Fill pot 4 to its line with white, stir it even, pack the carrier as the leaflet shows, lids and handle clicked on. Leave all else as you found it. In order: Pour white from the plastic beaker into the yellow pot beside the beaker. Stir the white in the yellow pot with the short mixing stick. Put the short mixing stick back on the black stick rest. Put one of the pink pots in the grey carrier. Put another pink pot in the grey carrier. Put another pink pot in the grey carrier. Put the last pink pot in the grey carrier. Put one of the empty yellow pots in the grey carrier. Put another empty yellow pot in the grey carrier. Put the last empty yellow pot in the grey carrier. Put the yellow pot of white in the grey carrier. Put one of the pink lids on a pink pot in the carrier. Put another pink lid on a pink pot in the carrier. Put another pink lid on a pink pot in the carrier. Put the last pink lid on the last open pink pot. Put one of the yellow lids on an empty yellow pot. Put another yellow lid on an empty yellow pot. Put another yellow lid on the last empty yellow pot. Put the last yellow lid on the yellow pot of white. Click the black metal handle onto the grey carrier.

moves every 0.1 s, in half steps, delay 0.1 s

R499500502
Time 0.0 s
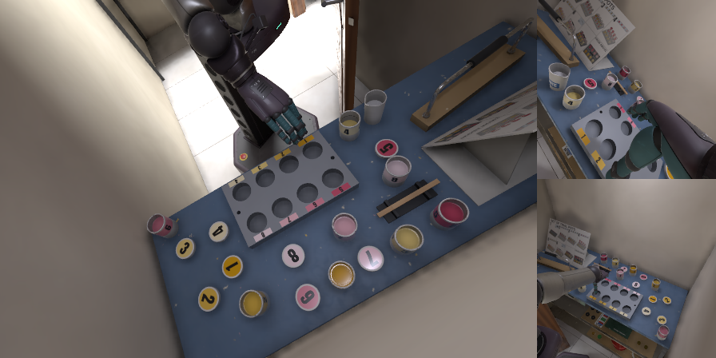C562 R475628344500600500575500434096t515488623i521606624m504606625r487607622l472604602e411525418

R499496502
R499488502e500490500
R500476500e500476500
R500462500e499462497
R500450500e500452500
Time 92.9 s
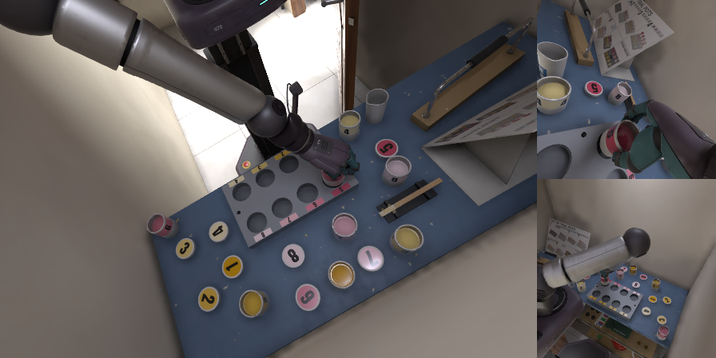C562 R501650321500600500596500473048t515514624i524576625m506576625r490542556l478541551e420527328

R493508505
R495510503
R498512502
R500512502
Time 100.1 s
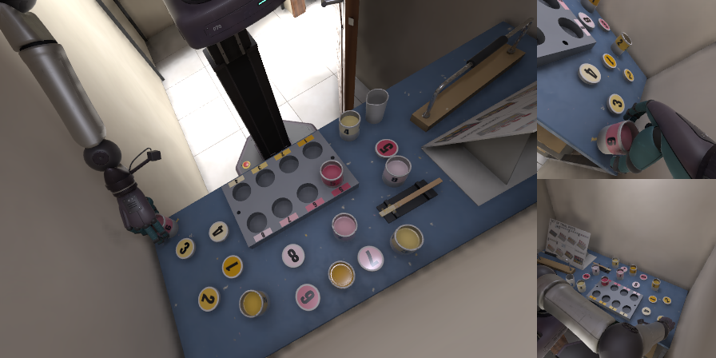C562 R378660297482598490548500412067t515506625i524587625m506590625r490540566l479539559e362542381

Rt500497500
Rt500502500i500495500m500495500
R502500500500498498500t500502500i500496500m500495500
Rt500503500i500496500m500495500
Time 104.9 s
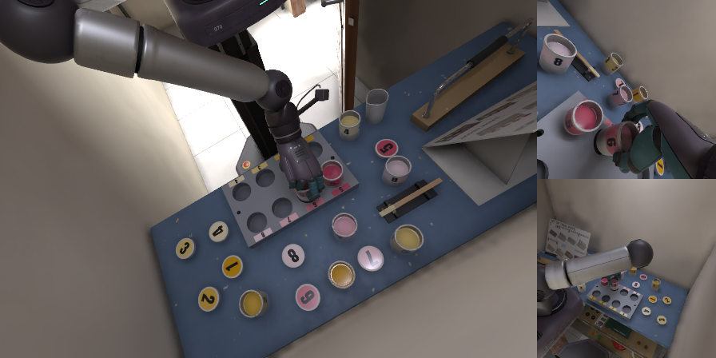C562 R484650312482598490548500412048t514513624i524575625m506576625r490543556l478541551e415536327

hold
R498498502
hold
hold
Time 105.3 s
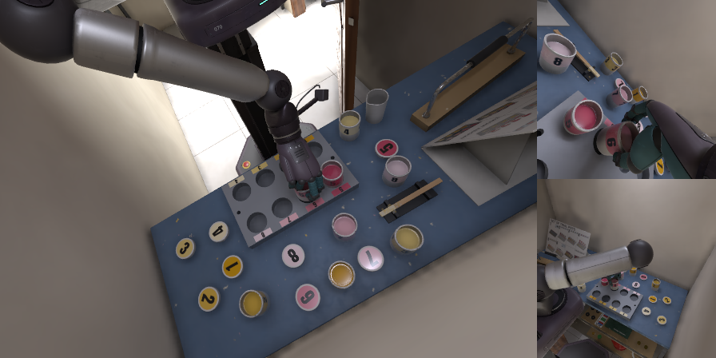C562 R483650312482598490548500412048t514513624i524575625m506576625r490543556l478541551e415536328

R500500502
R500504502
R500510502
R500512500
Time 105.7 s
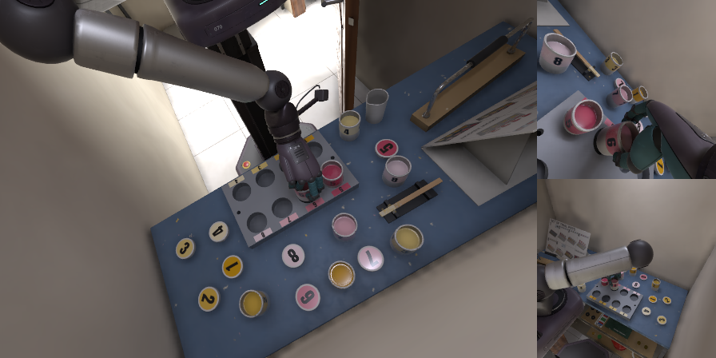C562 R483650312482598490548500412048t514513624i524575625m506576625r490543556l478541551e415536327

R500512500
R500512502t503530493m501485495
R499512504
R499512504
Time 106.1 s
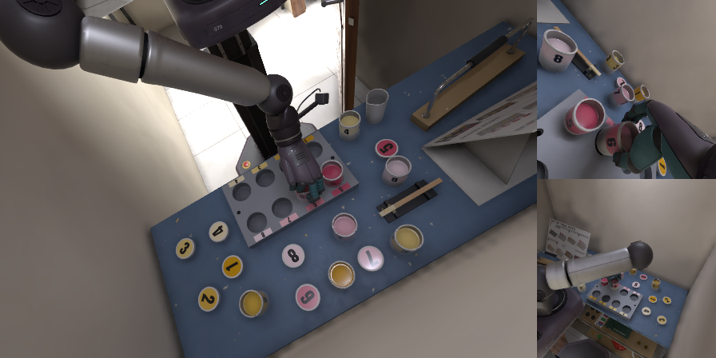C562 R483652311482598490548500412048t514513624i524575625m506576625r490543556l478541551e416539327

R500512502
R500512502
R500514502
R500514502e494520499
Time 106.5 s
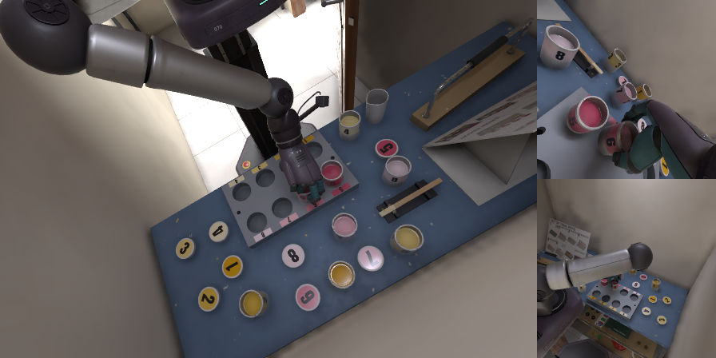C562 R483655312482598490548500412048t515513624i524575625m507576625r490543556l478541551e416541326

R500512502e496520499
R498512502e498518500
R500510502
hold
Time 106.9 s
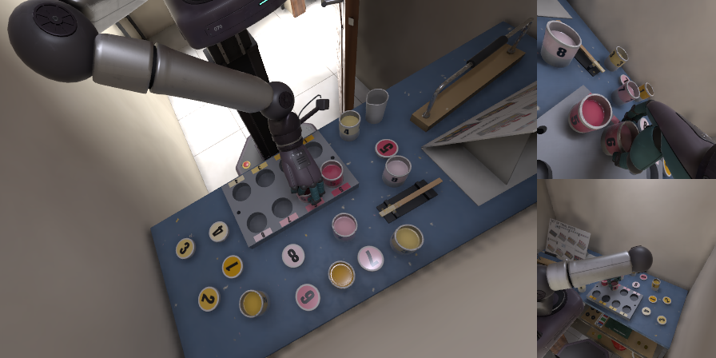C562 R483657312482598490548500412048t515513624i524575625m507576625r490543556l478541551e415544326

hold
hold
Rt501517498i499492499m499492498
R500496502t500502500i500499500m500499500
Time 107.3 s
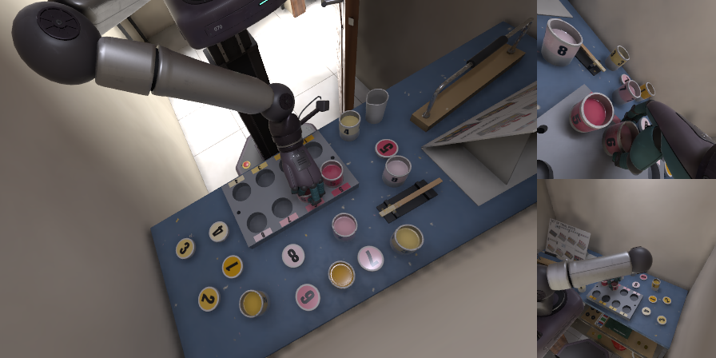C562 R483658312482598490548500412048t515513624i524575625m507576625r490543556l478541551e416545326

Rt500498500i500502500m500502500
Rt500496500i500504500m501504500
Rt500493500i500510500m500509500r500499502l500499501
Rt500485499i500518500m500517500r500498504l500499503
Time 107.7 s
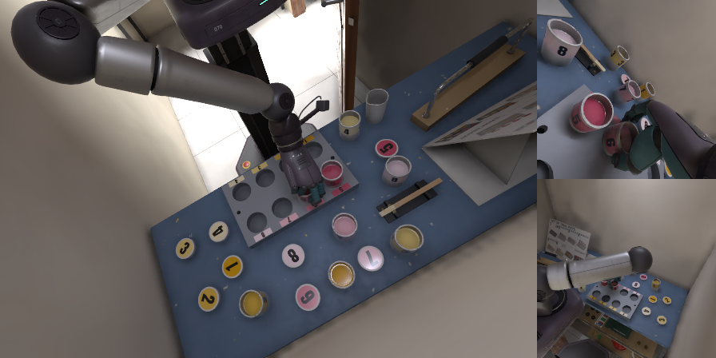C562 R483658312482598490548500412053t515510624i524578625m507579625r490543556l478541551e416544326

Rt500489500i500514500m499514500r500497505l501498506
Rt500495500m499508500r500499506
hold
R500488502t500498500i499504500m500504500r500501503l500500502
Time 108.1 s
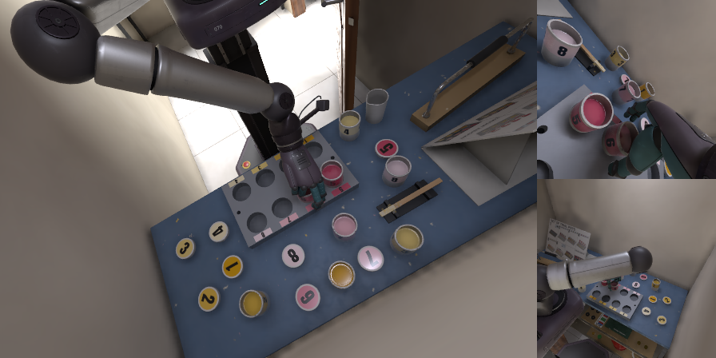C562 R483658312482598490548500412082t515497624i524594626m506595625r490540561l479539556e416544326

R500468500r500500502l500500502
R508448489500500498500r500500502
R523434472503502492500l500500502e500440510
R540442448506504489500r500499501e507452507
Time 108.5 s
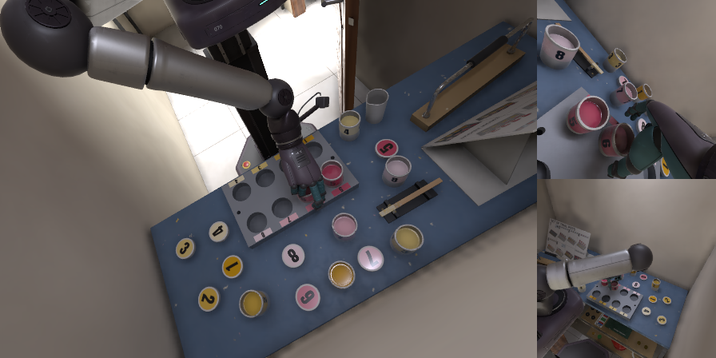C562 R484654311483598490548500412088t515495624i523598626m506598625r490541565l478539558e416540327

R556466427509504485500e518476499
R564490416509504483500e528500491
R569504411509504481500e535516486
R564506418508506481500e535518486
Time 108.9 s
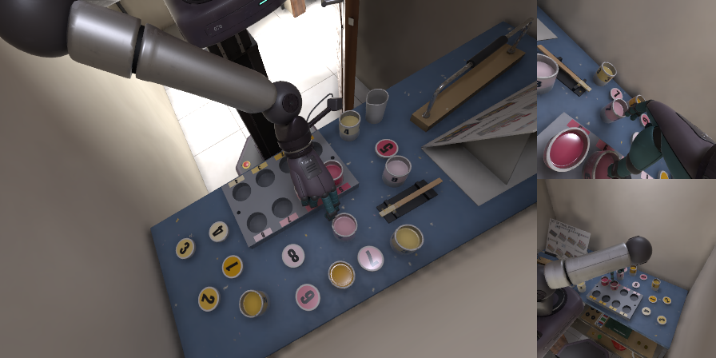C562 R492647300490599495546500411088t515495624i523598626m506598625r490540566l478539560e418534327

R553506432507504483500e533520488
R537502454504504489500e522516492
R519500475
hold
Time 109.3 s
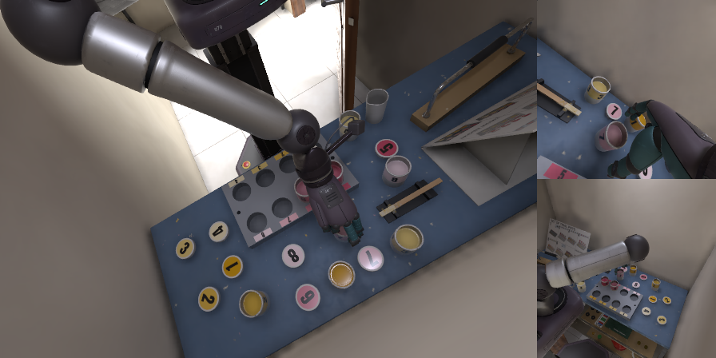C562 R502648288499600500544500410088t515495624i523598626m506598625r490540566l478539560e424537325

hold
hold
hold
hold
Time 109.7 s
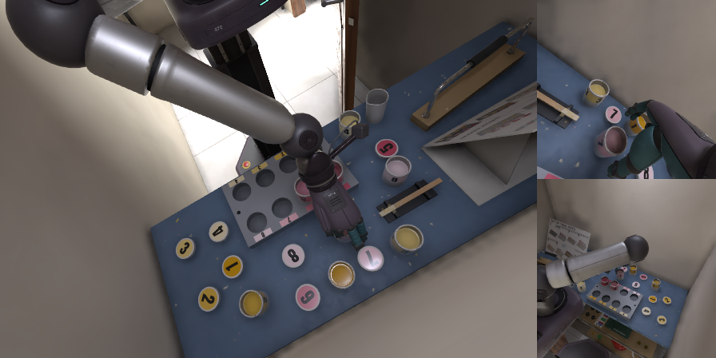C562 R504648287500600500544500410088t515495624i523598626m506598625r490540566l478539560e424538325

R498500502
R497500504
hold
hold
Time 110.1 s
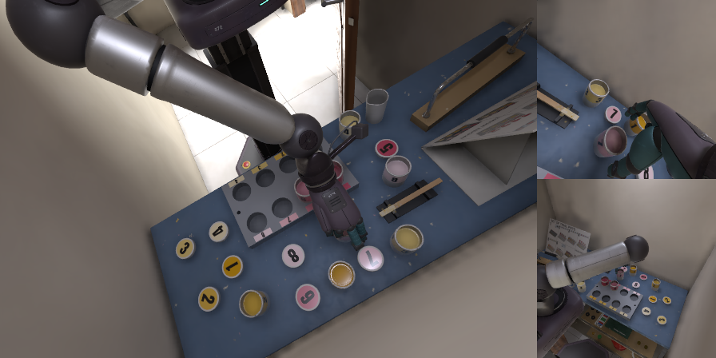C562 R503649287500600499543500410088t515495624i523598626m506598625r490540566l478539560e424538325

R500500502
hold
hold
R502520502t500505500i500495500m500495500
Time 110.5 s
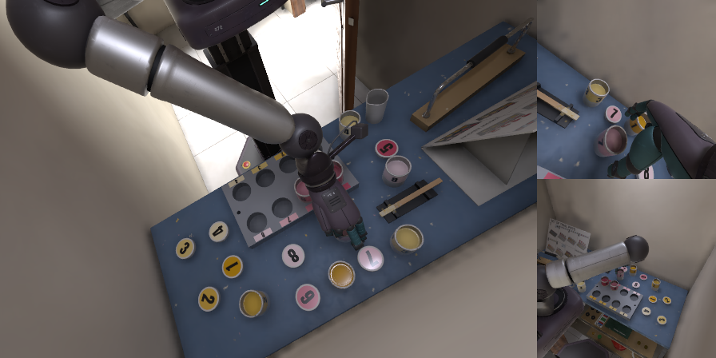C562 R503649287500600500543500410088t515495624i523598626m506598625r490540566l478539560e424538325

R502542500500498500500i500490500
R502562502t500505500i500496500m500495500
R500562500t500505500i500497500m500495500e503560492
R500544502t500505500i500498500m500495500
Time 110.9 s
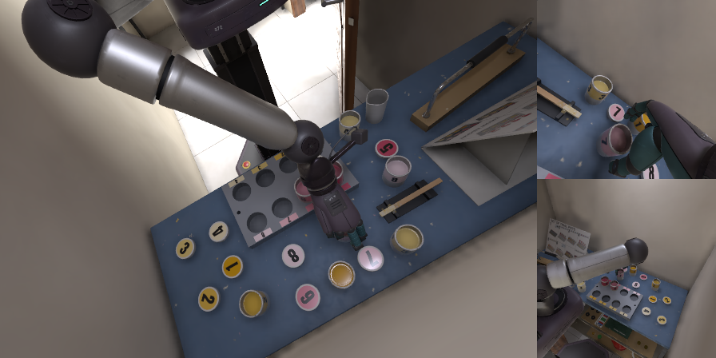C562 R504655287500600500544500410077t515500624i523591626m506594625r490540566l478539560e425543324

Rt500507501i500497500m500497500l501500499
R500504502500500498500t500502500m500498500l501500500
Rt500510500i500497500m500495500r500500499l500500499
Rt500498500i500501500m500499500r500501500l500500501
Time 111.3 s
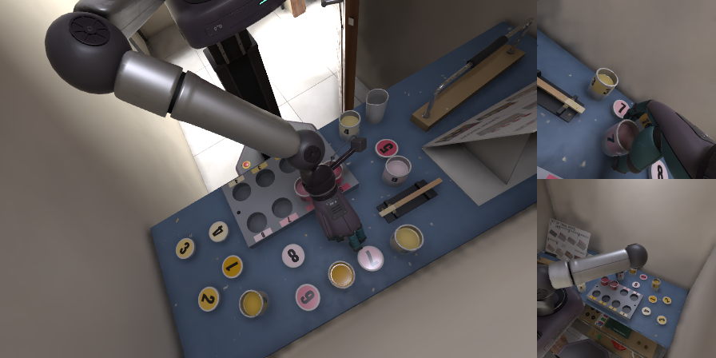C562 R504660287500600500544500410067t515507625i523589626m506589625r490540566l479539559e425548323

Rt500497500i501500500
Rm500502500r500500501
hold
Rl500500499
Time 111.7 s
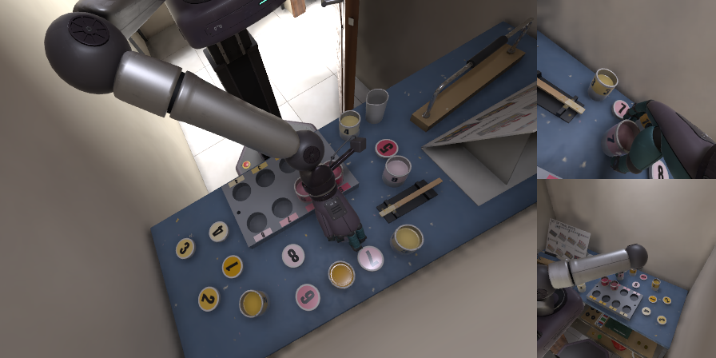C562 R504660287501600500544500410067t515506625i524588626m506588625r490541566l479539560e425548323

R500498500
hold
hold
hold
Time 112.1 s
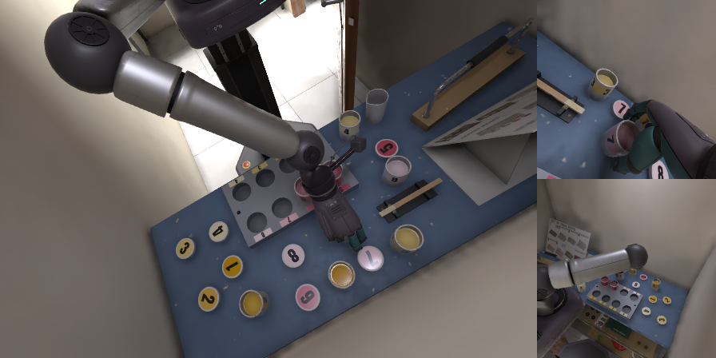C562 R504660286501600500544500410068t515505625i524588626m506588625r490540566l479539559e425548323

R497498504500502502500t500504500i500496500m500495500
hold
Rm500495500
Rt500503500i500496500m500495500
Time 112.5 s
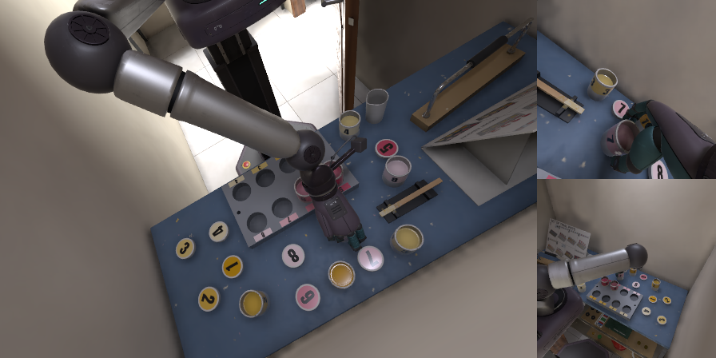C562 R504660287500600500544500410062t515508625i524585626m506584625r490540566l479539559e425548323

Rt500503500i500496500m500495500
Rt500503500i500495500m500495500
Rt500503500i500495500m500499500
Rt500504500i500494500m500501500
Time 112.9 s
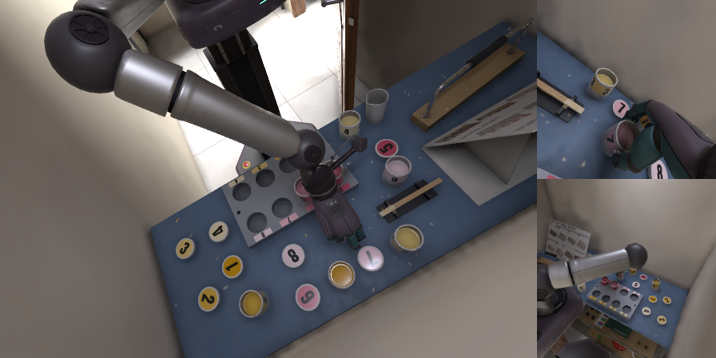C562 R504660287500600500544500410054t515511625i524580626m506579625r490540566l479539559e425548323

Rt500499500i500494500
Rt500504499i499497499m500497499
Rt501516498i499493498m500491498r500500497l500500498
Rt502528495i498489498m500487497l501500497
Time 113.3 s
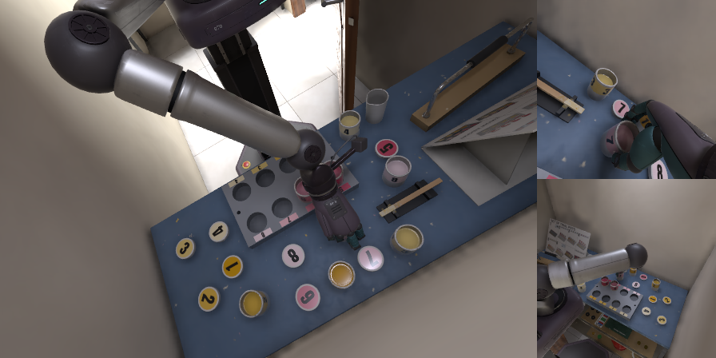C562 R504660287500600500544500410052t515511625i524576626m506579625r490540566l479539559e425548323

Rt502529494i499486498m500487497r500500497
Rt502530493i498484497m500485496r500500497l501501497
Rr500500497
Ri498484497m499485496r500500497l500500498
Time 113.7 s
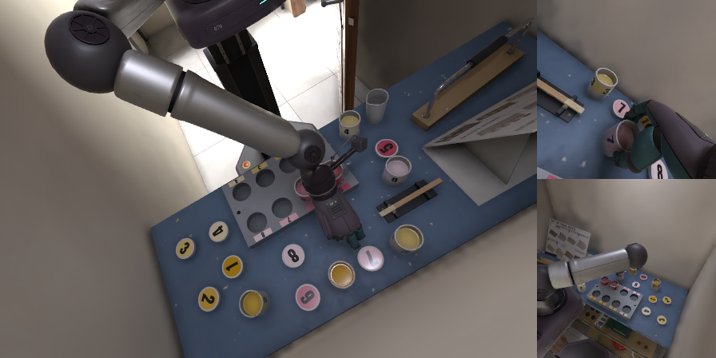C562 R504660287500600500544500410048t515514624i524576625m507577625r490540563l479539556e425548323

Rr500500497l500500498
hold
Rr500501497l500501498
hold
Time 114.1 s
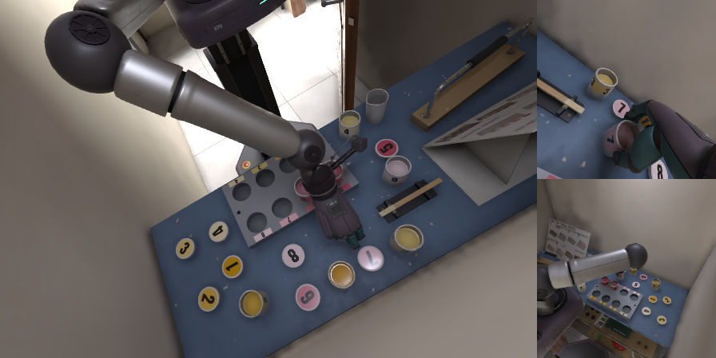C562 R504660287500600500544500410047t515514624i524576625m506577625r490540559l479540553e425548323

hold
R500478502r499501499l500501499
R498452502
R487420506e481428513
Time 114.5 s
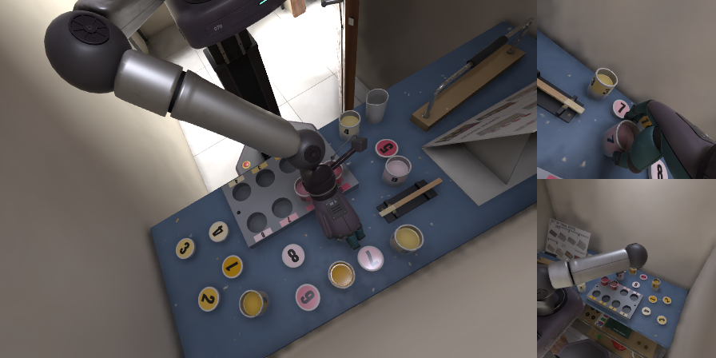C562 R504660287500600500544500410047t515514624i524576625m506577625r490541557l478541552e425547323

R469402515r500502499e467412523
R438406527e439410536
R414422539
R394444548
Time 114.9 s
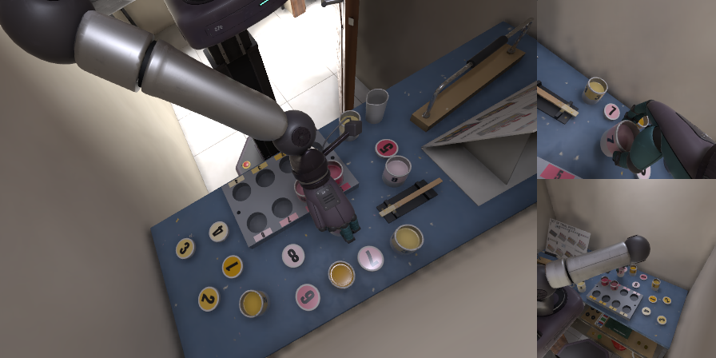C562 R499645288500600500544500410047t515514624i524576625m506577625r490543556l478542551e420534326

R385460550
R381474551e401464565
R385490550e401482565
R403522543
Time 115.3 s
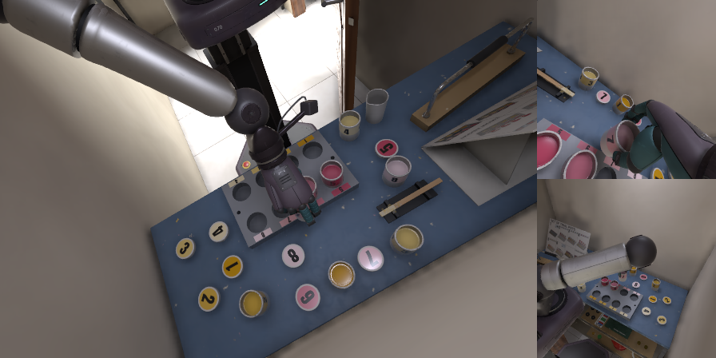C562 R480637296500600500543500410047t515514624i524576625m506577625r490543556l478542551e404524336

R429552534
R460570521
R480566511e474572499
R493544505
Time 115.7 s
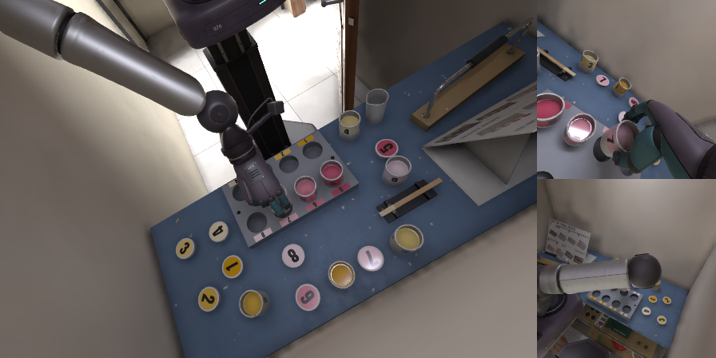C562 R466644302500600500544500410047t515514624i524576625m506577625r490543556l478542551e391530343

hold
hold
hold
R502498502
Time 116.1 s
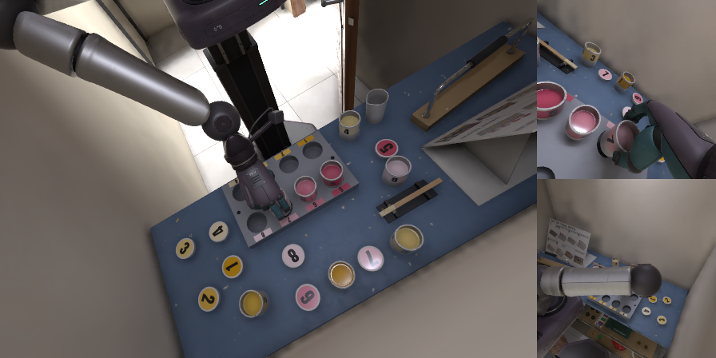C562 R465650303500600500544500410047t515514624i524576625m506577625r490543556l478542551e389537342

R503502505
R503506505
R503510505
R501510504
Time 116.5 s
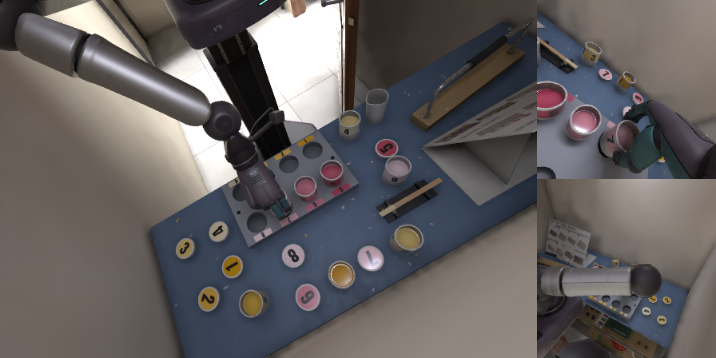C562 R466650303500600500544500410047t515514624i524576625m506577625r490543556l478542551e389537342

R501512504
R500512502
R500512502t501529494m500485496
R500512502
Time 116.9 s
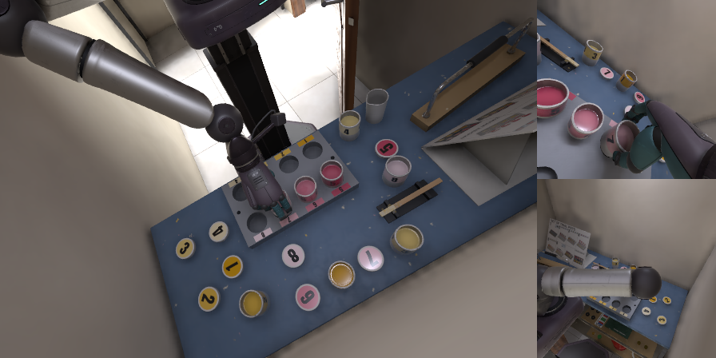C562 R466653303500600500544500410047t515514624i524576625m506577625r490543556l478542551e389540342

R502512502
R500512502
R500512502
R500512502
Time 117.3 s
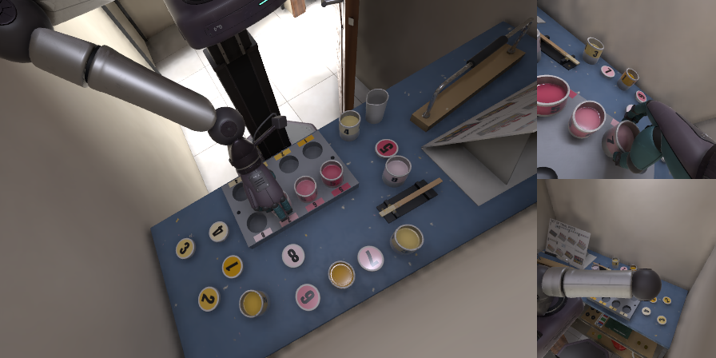C562 R466655303500600500544500410047t514514624i524575625m506577625r490543556l478542551e389542341

R502512502
R502512502
Re491516504
R500502502
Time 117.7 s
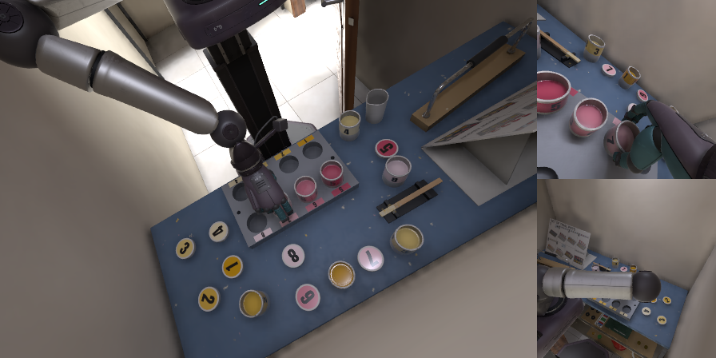C562 R466658303500600500544500410047t514514624i524575625m506577625r490543556l478542551e389545341

hold
hold
hold
Rt501516498i499492499m500493498
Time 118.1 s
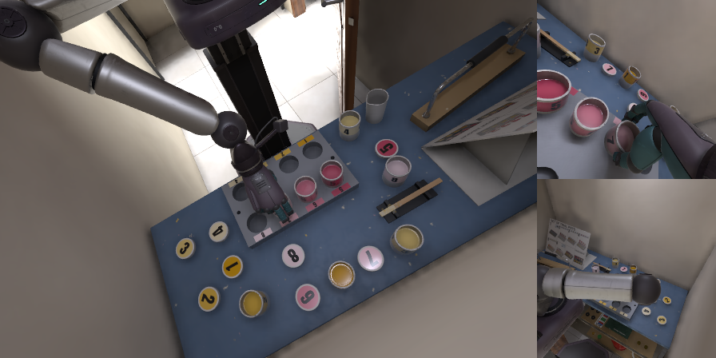C562 R466658303500600500544500410047t514514624i524575625m506577625r490543556l478542551e388546342

R500496502t500501500i500500501m500499500
Rt500498500i500502500m500502500
Rt500496500i500504500m500504500
Rt500492499i500511499m500510500r500499502l500499501
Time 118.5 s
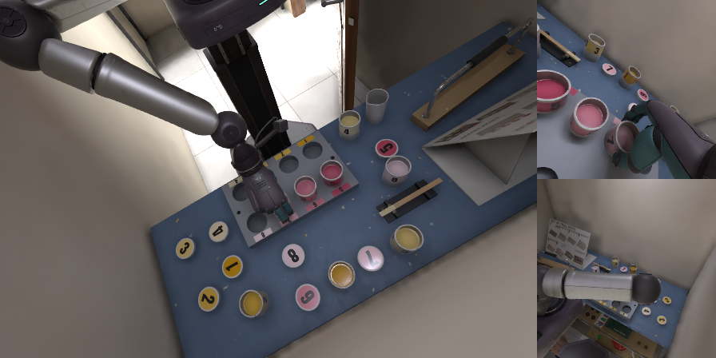C562 R466658303500600500544500410051t514511625i524577626m506578625r490543556l478542551e388546342

Rt501485499i500518499m500517500r500497503l500499504
Rt501489500i500514500m500513500r500499505l500499503
Rt501495500r500499503l501499505
Rr500500502l500500503
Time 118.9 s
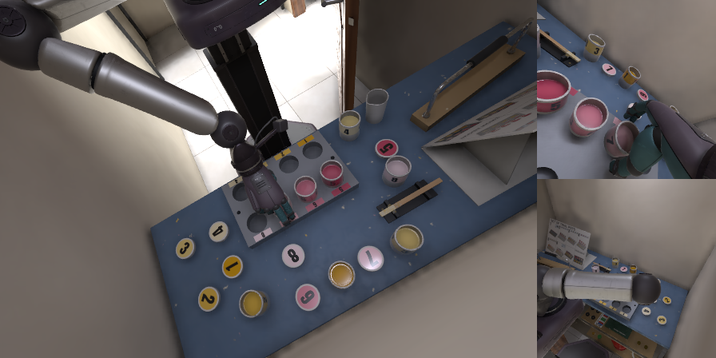C562 R466658303500600500544500410080t515498624i524594625m506594625r490541559l478540554e388546342

Rr500500502l500500503
R501500504r500500502
Rr500500502
Rr500500502l501500501
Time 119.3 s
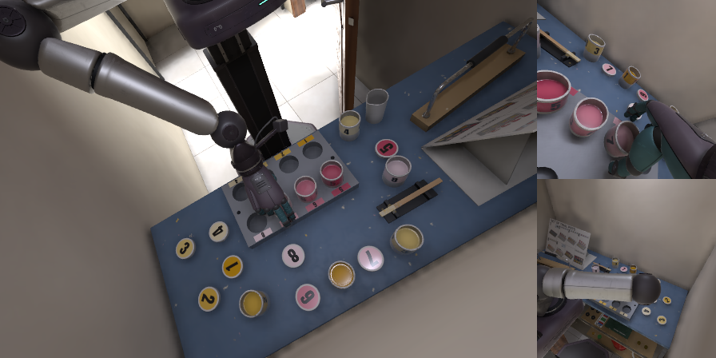C562 R466658303500600500544500410081t515499624i524595626m506595625r490541562l478540558e388546342

Rr500500502
R500498502r500500502
Rl500499501
Rr500499501
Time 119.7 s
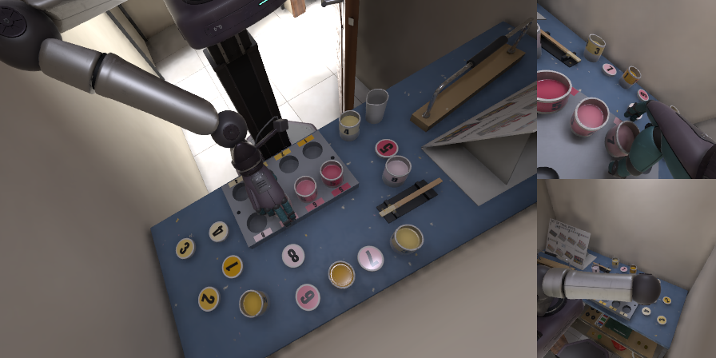C562 R466658303500600500544500410081t515499624i524595626m506595625r490541565l479540559e388546342

R500484502t500497500i500503499m500504500
R502460502
R521440508i500503500
R554432516
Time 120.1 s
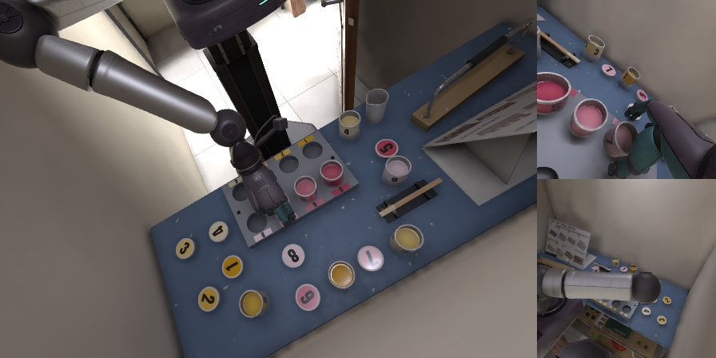C562 R466656303500600500543500410086t515496624i524597625m506598625r490540566l478539560e388544342

R589446522e560470462
R615470527e577502447
R626490531e586530440
R630500532500502500500
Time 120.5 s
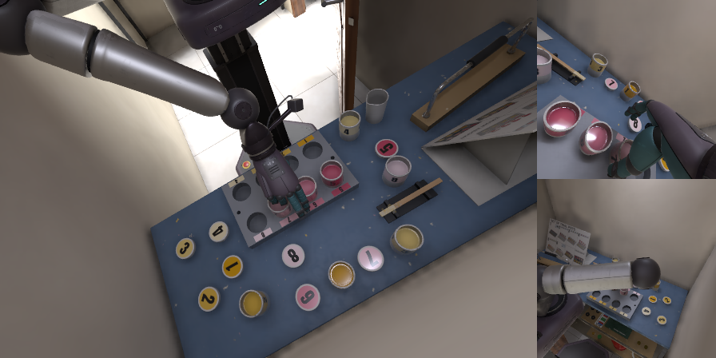C562 R478646306500600500543500410088t515496624i524599625m506599625r490540566l478539560e397537336

R632504532
R632504532e613542449
R632504534e615546458
R632504534e618546467
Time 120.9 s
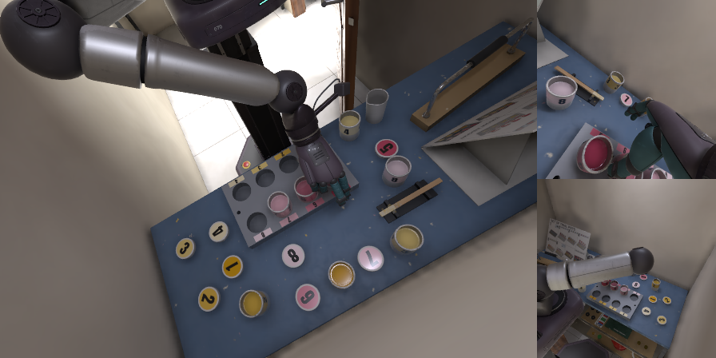C562 R501647311500600500543500410088t515496624i524599625m506599625r490540566l478539560e415544326

R630504532498502500500e623540474
R630504532
R621502530
R603502527
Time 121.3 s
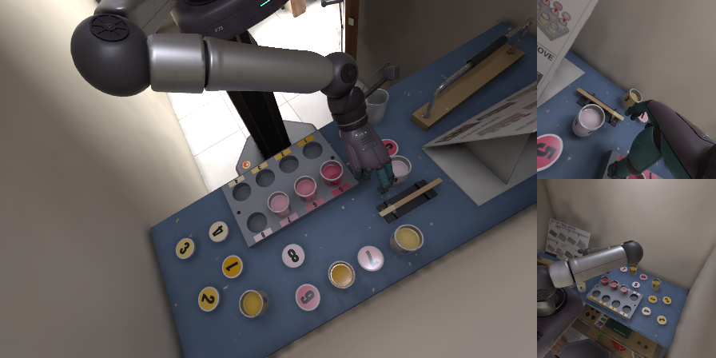C562 R524648316500600500542500409088t515496624i524599625m506599625r490540566l478539560e436551321

R572502519
R539500511e534516502
hold
hold
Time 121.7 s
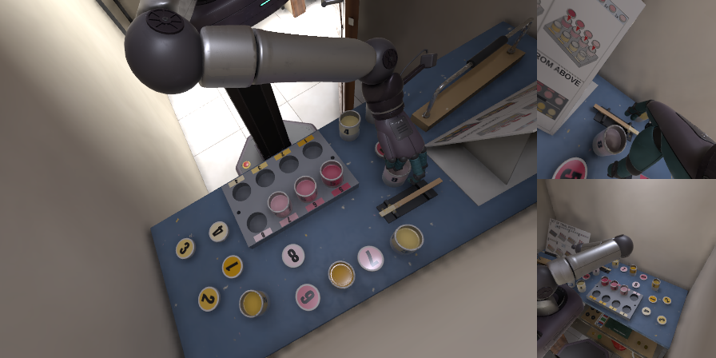C562 R539649320499600500542500409088t515496624i524599625m506599625r490540566l478539560e451553321

hold
hold
hold
hold
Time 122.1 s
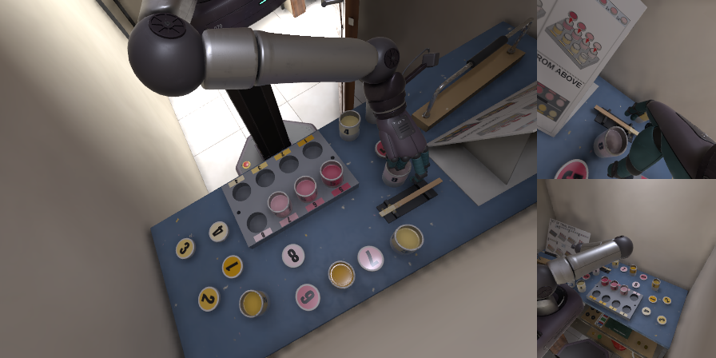C562 R539648320500600500542500409088t515496624i524599625m506599625r490540566l478539560e451554321

R496498501
hold
hold
hold
